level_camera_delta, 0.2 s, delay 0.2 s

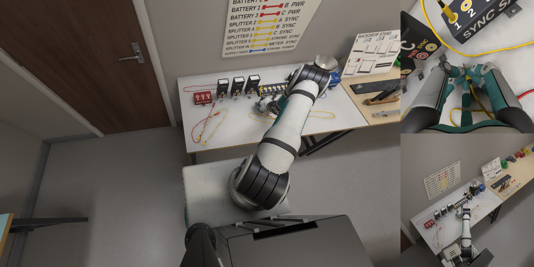R 425 958 708, -9 75 66, 10 66 -74, 10, tips 0 -12 142, 10 -4 141, 10 9 142, -10 9 142, -10 -4 141. Base. Camera 1741, 0 90 44, 100 0 0

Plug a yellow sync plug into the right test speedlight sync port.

R500498500500500500490t500513491i480507484m483482482r517483483l520507484 B500500500
